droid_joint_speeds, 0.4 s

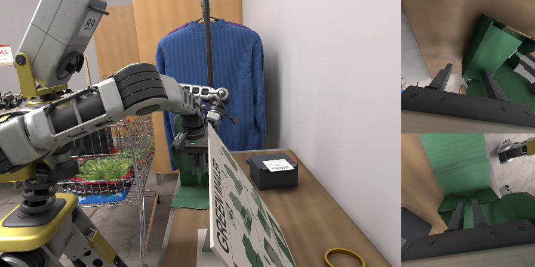R joints 110 6 -113 90 111 -63 2, 425 55 71, 4 14 -99, -96 28 0, 18. L joints 97 48 -108 65 -49 98 4, 457 284 80, -40 -42 -82, -9 -87 49, 66. Torso joints 375. Base. Camera 431 -793 423, 1 96 -27, 100 -3 -7

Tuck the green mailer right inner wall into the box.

[0.00, 0.00, 0.00, 0.00, 0.00, 0.00, 0.00, 0.81, -0.01, 0.01, 0.00, 0.03, 0.00, -0.02, 0.01, 0.40, 0.000, 0.000, 0.000, 0.000]
